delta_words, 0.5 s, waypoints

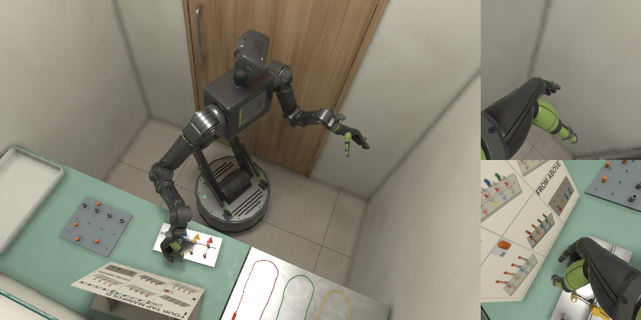R -215 1466 374, 34 71 -62, -89 45 3, 18, tips 15 23 124, 16 70 125, 6 43 74, -10 40 66, -21 37 55. L 583 1361 855, 34 49 -80, -89 -10 -44, 96, tips 15 12 123, 21 -106 124, 4 -106 125, -13 -107 122, -28 -104 102. Base. Camera 1542, 3 86 50, 100 -3 0

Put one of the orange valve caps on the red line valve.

R left 201 up 1 away 75 tipnear 2 cw 20 tipleft 10 open 1t499500500i500499500m500500500r500500500l500502504 L left 6 up 3 near 1 tipaway 0 B500500497
